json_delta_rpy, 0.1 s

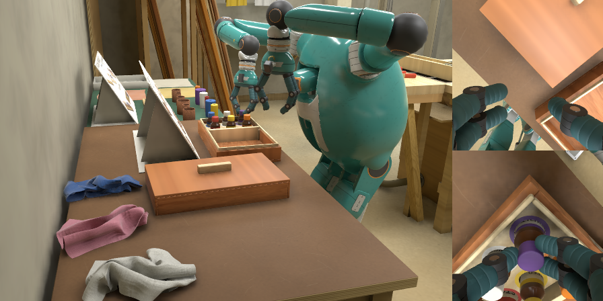R 349 -77 89, 14 14 -98, -70 71 0, 13, tips 0 -15 146, 12 15 146, -12 16 147. L 386 339 211, 1 -1 -100, 72 -70 1, 37, tips 0 28 146, 12 -26 147, -12 -26 147. Base. Camera 815 1406 502, -25 -91 -34, -97 26 0

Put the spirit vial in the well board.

{"right": {"position": {"x": 0.4, "y": 0.3, "z": 1.1}, "grip": 0.00}}
